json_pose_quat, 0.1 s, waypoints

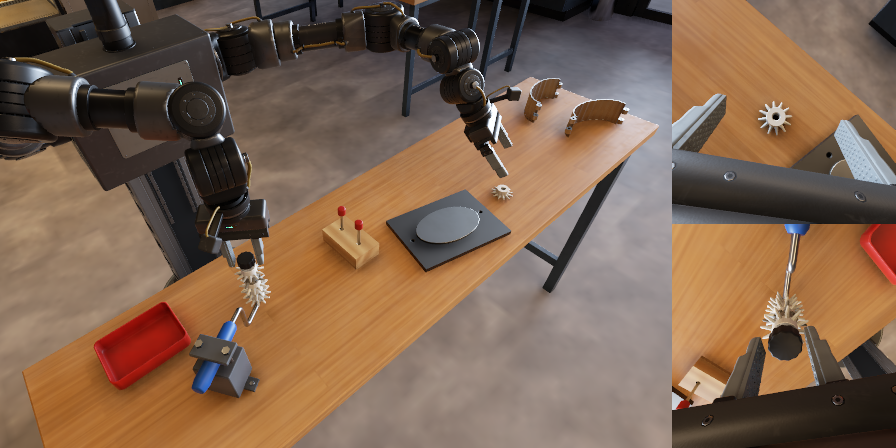R 572 -47 169, 0 0 -100, -58 -81 0, 41. L 679 603 117, 54 30 -79, 49 -87 0, 110. Camera 1062 -208 747, -55 42 -72, 64 77 -5
{"right": {"position": [0.572, -0.047, 0.169], "rotation": [0.000, 0.952, -0.305, 0.001], "gripper": 0.041}, "left": {"position": [0.679, 0.603, 0.117], "rotation": [0.083, -0.914, -0.240, -0.315], "gripper": 0.110}}

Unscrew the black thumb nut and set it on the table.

{"right": {"position": [0.572, -0.047, 0.170], "rotation": [0.001, 0.839, -0.545, 0.001]}, "left": {"rotation": [0.080, -0.913, -0.242, -0.318]}}
